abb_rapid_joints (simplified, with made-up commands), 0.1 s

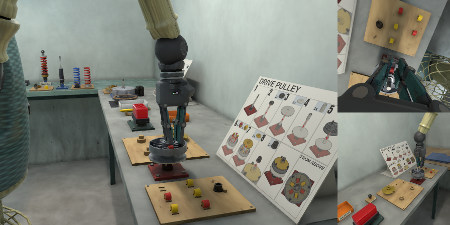R joints 159 9 1 133 -30 -30 128, 530 -270 931, -2 -9 -100, -97 24 0, 16. Torso joints 561. Camera 122 -948 1186, 49 84 -23, 87 -50 0
MoveAbsJ [158.6,9.3,1.2,132.9,-29.8,-29.9,127.8], v10, fine, tool0;
g_MoveTo 16.2;
Set_torso [560.6];

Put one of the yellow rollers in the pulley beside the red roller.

MoveAbsJ [158.9,11.3,-1.4,132.2,-31.3,-30.6,126.4], v150, fine, tool0;
g_MoveTo 29.1;
